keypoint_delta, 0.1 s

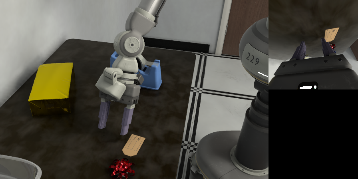R -58 543 577, -19 86 -47, 92 0 -38, 55. Camera 576, 0 59 81, 100 0 0

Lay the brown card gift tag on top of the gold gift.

R531499474500501500499501499
